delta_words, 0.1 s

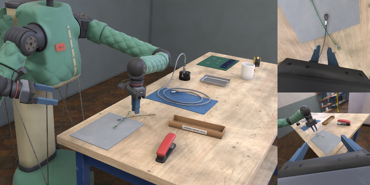R -312 521 1215, 90 29 33, 33 5 -94, 110. L 11 684 1460, 2 100 -4, -42 4 91, 24. Camera 720, 1 38 93, 100 -4 0

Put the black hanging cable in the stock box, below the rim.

R right 0 tipaway 0 L right 3 down 20 near 1 tipaway 2 tipleft 1
